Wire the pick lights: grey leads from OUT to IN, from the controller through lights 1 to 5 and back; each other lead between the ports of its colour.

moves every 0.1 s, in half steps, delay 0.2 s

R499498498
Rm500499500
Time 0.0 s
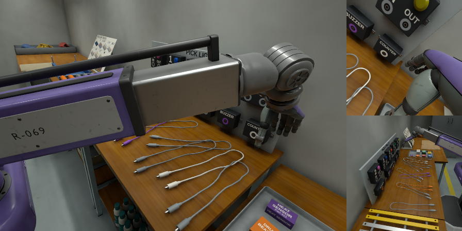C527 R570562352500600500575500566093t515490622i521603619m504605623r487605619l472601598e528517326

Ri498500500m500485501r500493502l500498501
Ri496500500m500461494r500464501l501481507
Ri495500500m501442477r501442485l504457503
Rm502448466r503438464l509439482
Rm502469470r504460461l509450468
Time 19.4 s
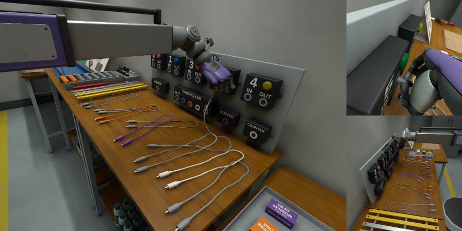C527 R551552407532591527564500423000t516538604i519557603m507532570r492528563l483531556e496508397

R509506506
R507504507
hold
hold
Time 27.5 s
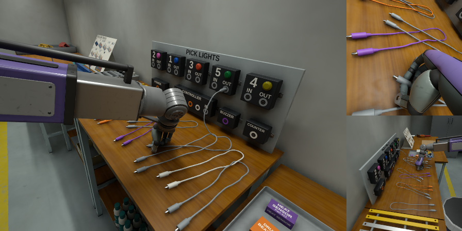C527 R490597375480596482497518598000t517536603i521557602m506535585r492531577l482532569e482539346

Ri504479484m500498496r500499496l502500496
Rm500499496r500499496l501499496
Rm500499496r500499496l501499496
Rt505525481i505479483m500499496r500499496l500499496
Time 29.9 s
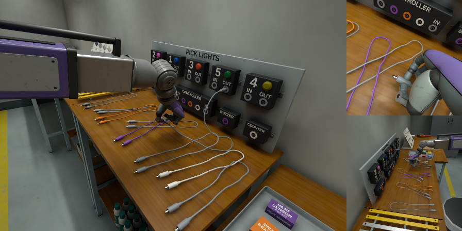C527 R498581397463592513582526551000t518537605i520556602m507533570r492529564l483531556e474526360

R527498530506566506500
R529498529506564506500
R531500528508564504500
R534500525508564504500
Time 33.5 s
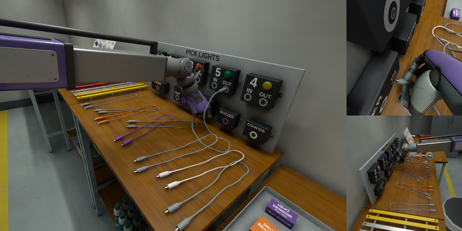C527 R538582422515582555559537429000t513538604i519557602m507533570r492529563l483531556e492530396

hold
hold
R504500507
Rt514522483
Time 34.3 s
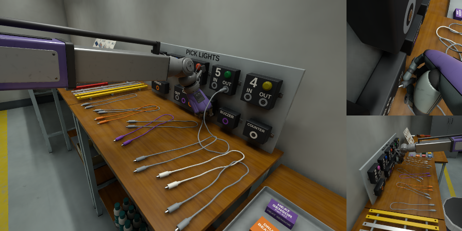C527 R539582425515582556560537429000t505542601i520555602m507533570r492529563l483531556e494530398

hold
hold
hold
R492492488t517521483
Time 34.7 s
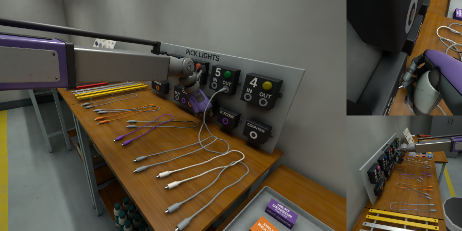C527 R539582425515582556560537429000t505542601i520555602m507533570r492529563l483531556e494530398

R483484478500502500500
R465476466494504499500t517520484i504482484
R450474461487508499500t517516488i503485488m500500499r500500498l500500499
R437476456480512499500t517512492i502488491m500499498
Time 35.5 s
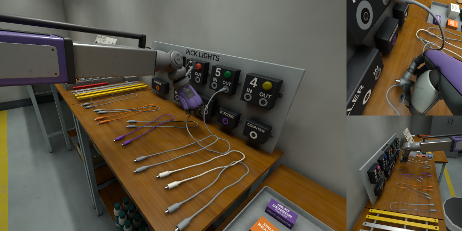C527 R526577413520588542553526419000t517538605i519557604m507532568r492528562l482531555e479525395

R451526446471522507500t503524480i506479482
R455540451471522507500t503525479i506479481r500501500
R462550458474520508500
R473556467478516507500
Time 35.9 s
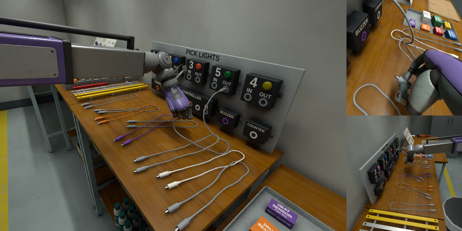C527 R516581402522595522541511409000t519538605i519557603m507532569r492528563l483531556e473530397

R485554478484514506500
R494546487t502523480i505480482
R498536494t501520485i504483486m500500499r499499498l501500499
R499520496t500515488i503486489m500499498l501500498
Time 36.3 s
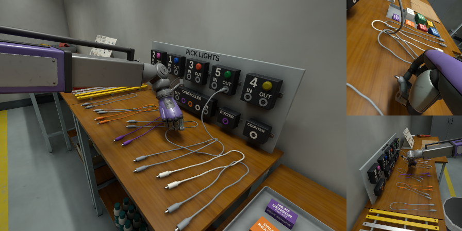C527 R511592396521598507531501405000t519538605i519557603m507532570r492529563l483531556e473540399

Rt499511492i502489493m500499499
Ri502489492r500500499l500500501
Rm500501501
hold
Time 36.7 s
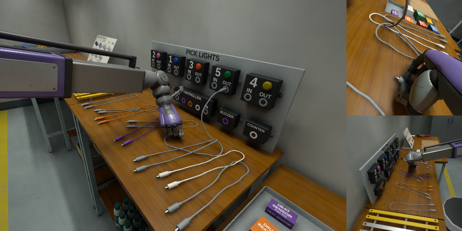C527 R511596396520598507530500405000t517538605i520557603m507532568r492528562l483531554e473542399

hold
hold
Rt500507496i500493496r500501500
Rt500501499i500499499r500501500
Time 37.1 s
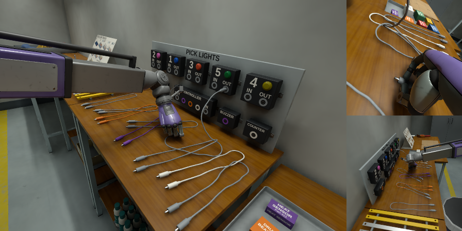C527 R511596396520598507531500405000t516537604i520557603m507532570r492528562l482531555e473542399

Rt500499500i500501500r500500499l500500499
R499498498r500499500l500500499
Rt500499500i500501500l500500499
Rt500498500l500500501
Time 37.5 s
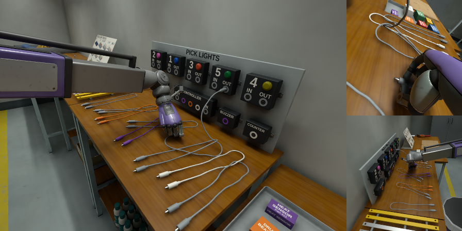C527 R511596396520598507531500405000t515536605i520559603m507533570r492529562l482531555e473542399

Rt500495500i500504501m500500501
Rt501493501i499507502m500501508r500500504l500500506
Rt502495500m500501511r499501509l500500510
Rt502498499m500502511r499501508l501500509
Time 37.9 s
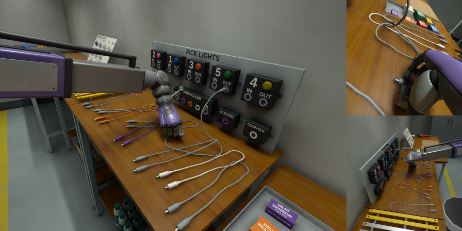C527 R511596396520598507531500405001t515532605i520562604m507533571r492528564l482531556e473542399

Ri499501500m499503509l500501506
Rm499503506r500502505
Rm500502504r500502505l500501502
Rl500501502
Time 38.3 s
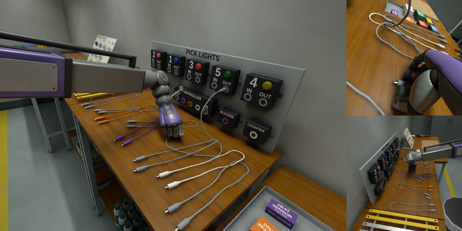C527 R511596396520598507531500405006t517530604i518566605m506535584r492529573l482531565e473542399

R499494498m500500502r500501503l500501505
R496482498
R489468495
R473454489
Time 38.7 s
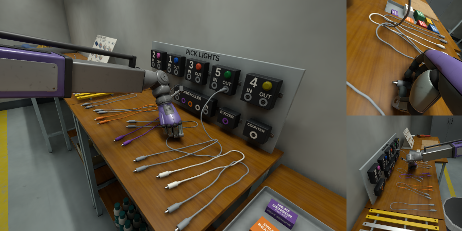C527 R511595396520598507531500405007t518530604i518566605m506536587r492531578l482532569e472541399

R458448485
R446446481
R441452480
R446458481
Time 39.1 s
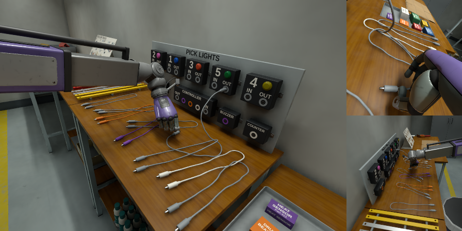C527 R504586394520598507531500405007t518530604i518566605m506536587r492531578l482532570e466533396

R454468482
R464476486
R474484491
hold
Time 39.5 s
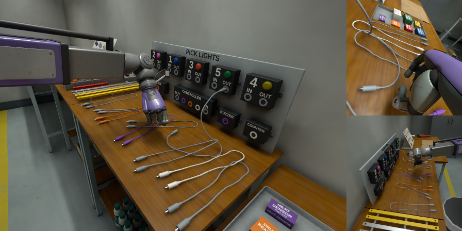C527 R495579390520598507531500405007t518530604i518566605m506536587r492531578l482532570e457528393

R498496497
R501498497
hold
hold
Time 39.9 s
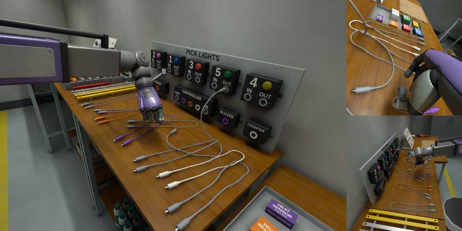C527 R493578390520598507531500405007t518530604i518566605m506536587r492531578l482532570e456527392

hold
hold
hold
hold
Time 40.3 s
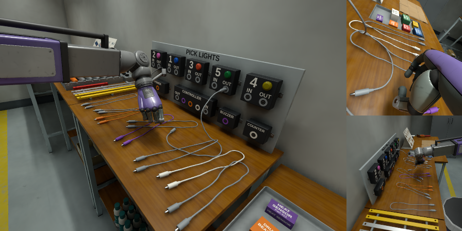C527 R493578390520598507531500405007t518530604i518566605m506536587r492531578l482532570e456527392

hold
hold
hold
hold
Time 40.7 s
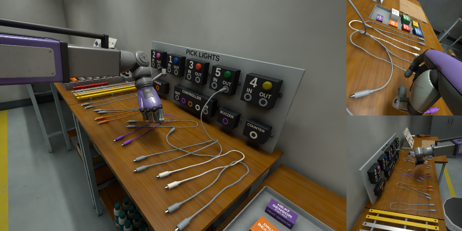C527 R493578390520598507531500405007t518530604i518566605m506536587r492531578l482532570e456527392

hold
hold
hold
hold
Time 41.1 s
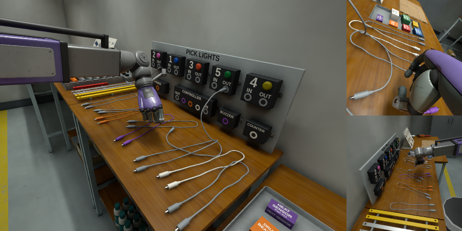C527 R493578390520598507531500405007t518530604i518566605m506536587r492531578l482532570e456527392

hold
hold
hold
hold
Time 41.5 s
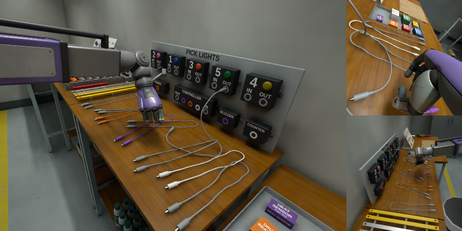C527 R493578390520598507531500405007t518530604i518566605m506536587r492531578l482532570e456527392

hold
hold
R509504506500496500500
R518510512500490500500
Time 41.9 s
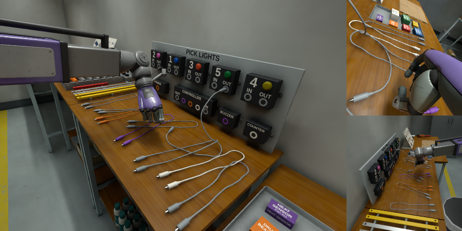C527 R493578390520598507531500405007t518530604i518566605m506536587r492531578l482532570e456527392

R519510514503480501500
R513506508504470499500
R507502503504462499500
R507502503506458498500
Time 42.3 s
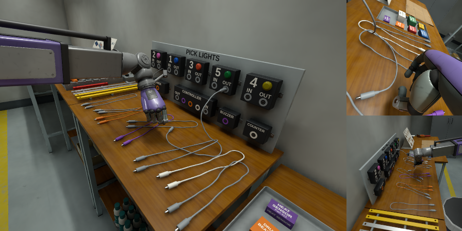C527 R496580393519598510542501409007t518530604i518566605m506536587r492531578l482532570e456528392

R507502503507458500500
R508502502506458501500
R507502503506460501500
R507502503506460501500
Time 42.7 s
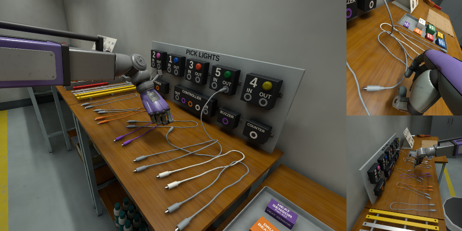C527 R498581394515597518565504424007t518530604i518566605m506536587r492531578l482532570e453528384

R508502502506460501500
R508502502506462501500
R507504503506466501500
R507504503504472502500
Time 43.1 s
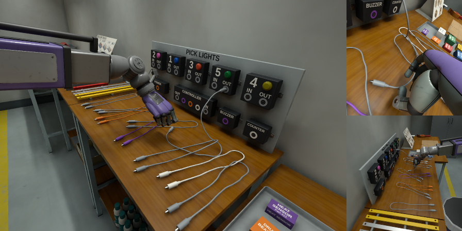C527 R499582395508597524583507444007t518530604i518566605m506536587r492531578l482532570e453528377

R513506508503482501500
R518508512501492502500
R514508510
R505502504500500500500
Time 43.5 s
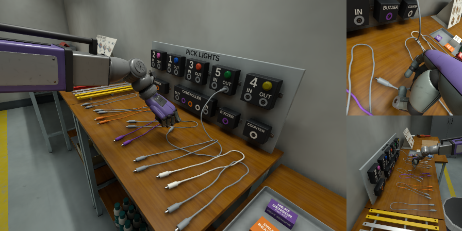C527 R501583397504596527589509456007t518530604i518566605m506536587r492531578l482532570e455529375

R499498498
hold
hold
R506512508t500503500i500497500
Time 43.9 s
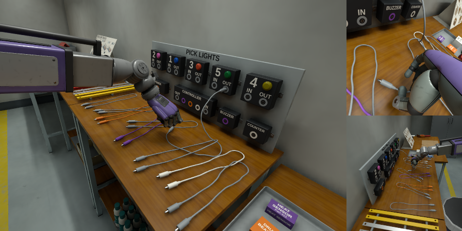C527 R502584398504596526589509456007t518530604i518566605m506536587r492531578l482532570e456530375

R510526522t500505498i500496498m500500499r500500499l501500500
R513540530502500499500t500501500i500499500m500501500r499500500l500500501
R512544528t500501499i500498499m500500499
R508540516t500506498i501493497m500499497r500499497l501500498
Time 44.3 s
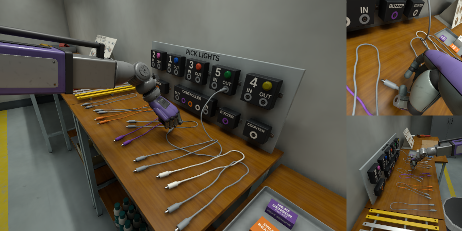C527 R503588401504596527589509456002t518533603i518563604m506536586r492531578l482532570e458534379

R504534507t500500501i500500501m500500501r500500499l501500500
R501530502t500499501m500500501
R500524500i499504502r500501501
R499514498
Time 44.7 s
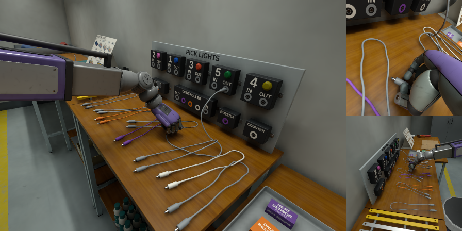C527 R504596404504596527589508456000t518534603i519562604m506536586r491531577l482532570e459540381

hold
Rt500501500i500500501
Rt500505500i500497501
hold
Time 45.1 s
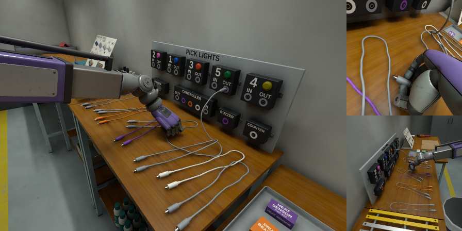C527 R505597404505596527589508456001t518533604i519561603m506536587r491532578l482532570e459541381

Ri500497501
Rt501509496i501493497m500500498r500499498l500500499
Rt502519488i503484489m500498496r500499496l501500497
Rt504525481i506478482m500498496l502499496
Rt503524482i505479483m500498496r500499496l502500496
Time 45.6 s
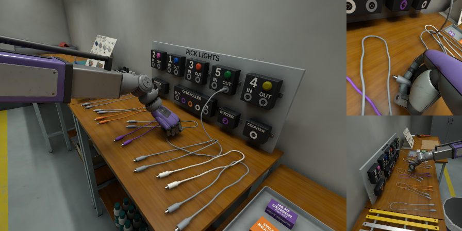C527 R504597404504596527589508456000t518536604i519559603m506536586r491531578l482532570e459541381

Rt504525482i505478483m500498496r500499496l502500496
Ri505479483m500499496r500499496l501499496
Rt503525481m500499496r500499496l501499496
Rm500499496r500499496l501499496
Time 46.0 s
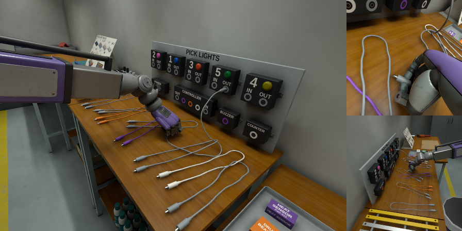C527 R504597404504596527589508456000t518537603i519557602m506533581r492530573l483531564e459541381

Rm500499496r500499496
Rm500499496r500499496l500500497
Rt504525480m500499496r500499496
hold
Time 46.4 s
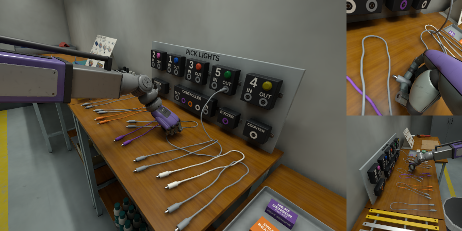C527 R504597404504596527589508456000t518538604i519557602m507532575r492529569l484530559e459541381

R502496499m500500497r500500496l500501499
R502478499
R504456499504506502500
R507434500511514505500t503522483i504482487m500500498r500500497l501500499
R518432502517522508500t502518487i503485491m500500497r500500496l500500498
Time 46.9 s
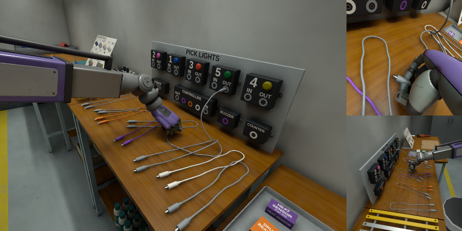C527 R504595404504596527589509456000t518538604i519557602m507532571r492528565l483531557e459538381

R536444503522528507500t501514490i502489494
R551462507524532508500t501513491r500500498
R558480519526532507500t502516488i503486490l501500501
R560494527525530505500t503519486i503483488m500500501l501500502
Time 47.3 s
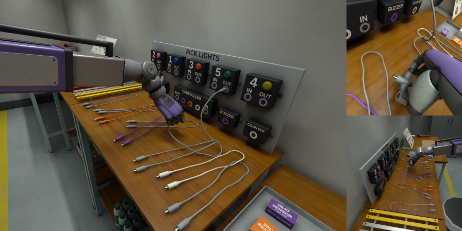C527 R509583405505593537581518444000t517538604i520558603m507532569r492528562l483531554e466529381

R563500532525530505500t504521484i504481486r499501500
R562504531522528504500t504523482i505480484
R558504526518524502500t504525479i505478482
R552506523513518501500
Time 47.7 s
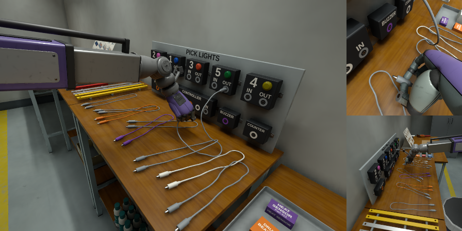C527 R521582411510586551567532433000t518538604i519558603m507532569r492529563l483531555e478529386

R541504521507510500500
R527502515t504524480i505480484r500500499
R513500508t503520484i504483488m500500499l501500500
Rt503516488i503487492r500499498l500500499
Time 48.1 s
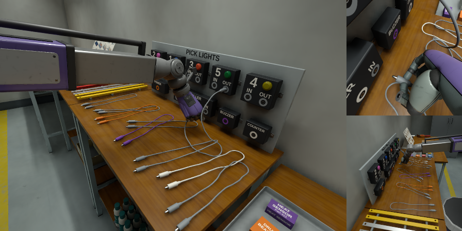C527 R531583416515582556559538429000t518538604i519557603m507532569r492529563l483531556e485530390

Rt502512491i502491494
Ri502490494r500500499l501500500
Rm500500501l501500502
R500498500
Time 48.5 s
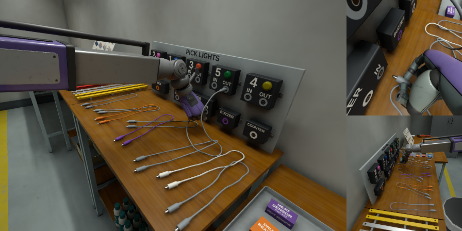C527 R532583417515582556560537429000t518537604i519558603m507532569r492528562l482531555e486530390

R507498507499500503500
R516500516498500504500
R520500518
R516500516
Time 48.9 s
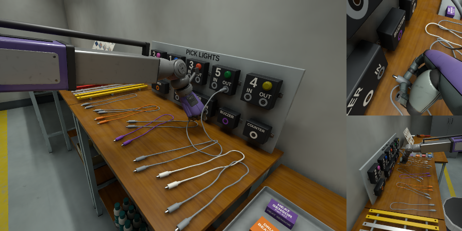C527 R532583418514582555559538429000t518537604i519558603m507532569r492529563l483531556e488530392

R511498509
R508498504
R507498503
R506498501
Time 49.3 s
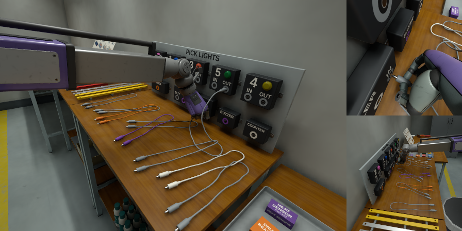C527 R536584421514583555559538429000t518537604i519558603m507532569r492529563l483531556e491530395

hold
Rt501515491i503486491m500501500
Rt502517489i504484489r499500500
Rt502520486i504482486
